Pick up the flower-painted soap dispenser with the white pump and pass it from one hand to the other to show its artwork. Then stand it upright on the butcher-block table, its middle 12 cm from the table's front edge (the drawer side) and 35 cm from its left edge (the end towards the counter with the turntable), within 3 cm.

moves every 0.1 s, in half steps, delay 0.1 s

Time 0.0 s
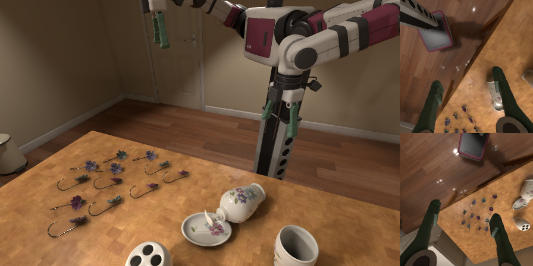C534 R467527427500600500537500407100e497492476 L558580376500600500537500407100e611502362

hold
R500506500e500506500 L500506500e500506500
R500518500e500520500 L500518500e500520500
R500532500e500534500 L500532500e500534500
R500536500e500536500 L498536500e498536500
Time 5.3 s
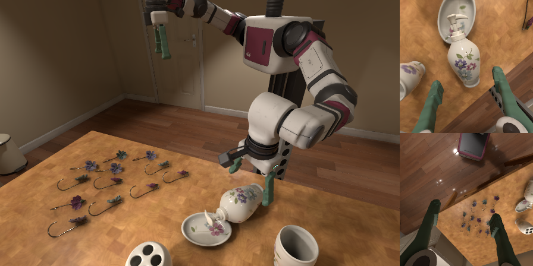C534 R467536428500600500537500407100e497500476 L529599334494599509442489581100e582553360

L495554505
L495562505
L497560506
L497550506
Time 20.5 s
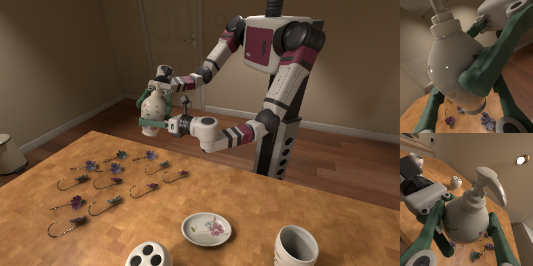C534 R459572397495523403404472498085e503574491 L452582399406499535533529590083e559590402

L502498502500500500460
L502498500500500500490
L502498500500500502490
L502500500500500502490
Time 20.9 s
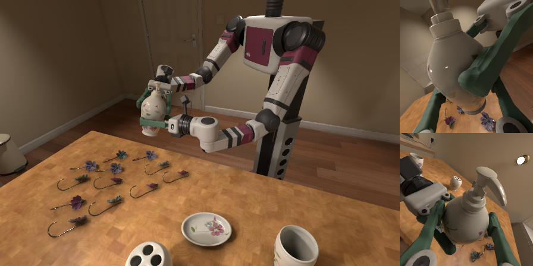C534 R459572397495523403404472498085e503574491 L452582399406499535533529590081e559590402

L502500500500500500500
hold
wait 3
R502498502500500500515
hold
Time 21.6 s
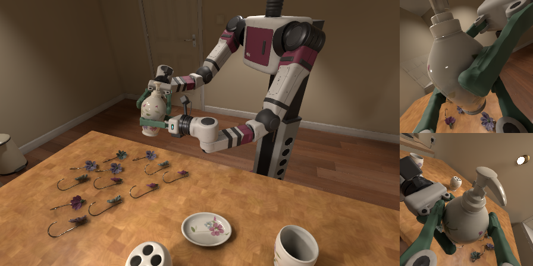C534 R459572397495523403404472498085e503574491 L452582399406499535533529590081e559590402

hold
L502498502
hold
hold
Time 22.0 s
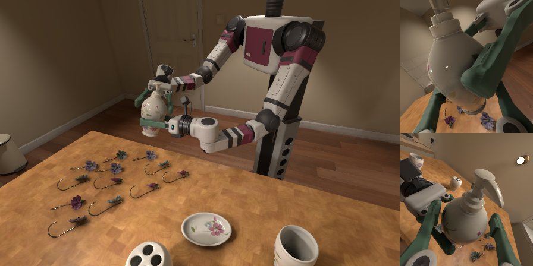C534 R459572397495523403404472498100e503574491 L452582399406499535533529590081e559590402

R502498511
R501492529
R503488551
R504482570
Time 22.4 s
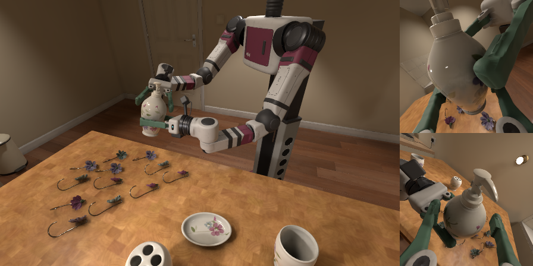C534 R459570403495523403404472498100e503577495 L452582399406499535533529590081e559590402

R506480578 L507498493500498500500
R506482578 L519500475502494502500
R506484566 L535504455505492505500
R506488546 L547506442505488505500
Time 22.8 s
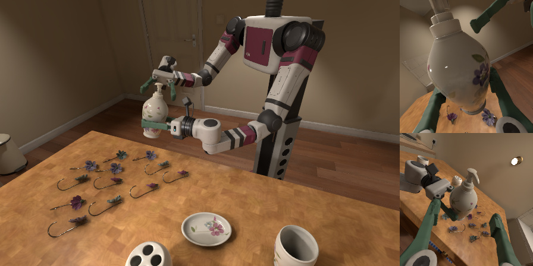C534 R460567420495523403404472499100e503582507 L456583394405497531529528591081e563591400

R506492525 L557508431505486505500
R504496511 L565508424507484505500
L569508425507484505500
L570508427505482505500
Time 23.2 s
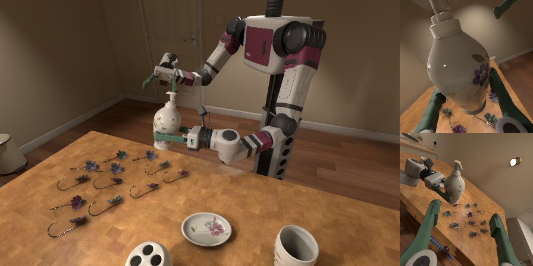C534 R460566423495523403404472498100e503583510 L470585377402492520518524595081e576592396

L574506430504482503500
L575504432506484503500
L577506435506484503500
L581506435506482501500
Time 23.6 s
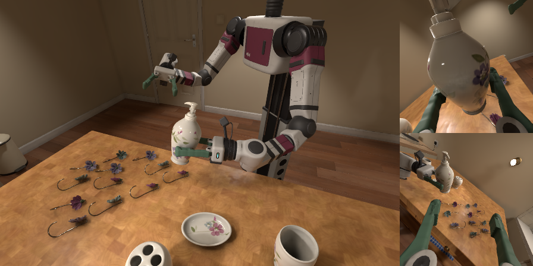C534 R460566423495523403404472498100e503583510 L486587362401490508506521598081e591592392

L583504438506482499500
L584504442504484499500
L583506444504484499500
L585506446507484497500
